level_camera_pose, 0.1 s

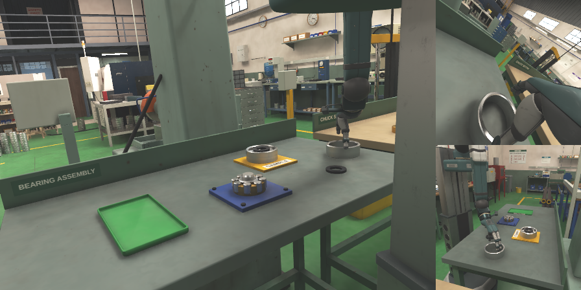R 419 261 1024, 4 99 16, 24 -16 96, 96, tips 15 -22 118, 21 115 119, 4 116 119. Base. Camera 318, -2 23 97, 100 9 0
R605565506504599516524484596096t500500500i500500500m500500500 B500500500

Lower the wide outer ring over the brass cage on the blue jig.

R605569506504599516524483596096t500497498i501500500m500499501
